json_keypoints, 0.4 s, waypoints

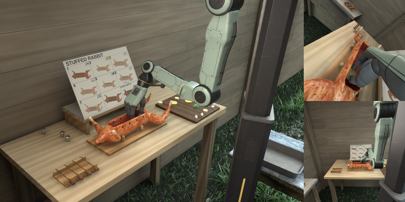R 446 -61 74, 1 -12 -99, 41 91 -10, 11, tips 20 35 149, 21 78 150, 8 53 87, -13 49 78. Base. Camera -15 1236 839, 25 -86 -44, -95 -30 4
{"arm": {"points": [444.9, -46.6, 192.8, 439.6, -74.9, 75.2, 452.2, -46.5, 72.0], "thumb": [19.7, 34.7, 148.8], "index": [20.7, 77.5, 150.2], "middle": [8.0, 52.6, 87.1], "ring": [-13.1, 48.5, 77.8]}, "base": [0.0, 0.0, 0.000]}

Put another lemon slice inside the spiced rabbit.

{"arm": {"points": [444.9, -46.7, 197.2, 439.2, -76.0, 79.8, 452.8, -45.7, 76.3], "thumb": [19.7, 33.5, 148.8], "index": [20.1, 78.9, 150.3], "middle": [7.7, 52.5, 89.8], "ring": [-13.2, 48.4, 79.2]}, "base": [0.2, 0.0, 0.000]}
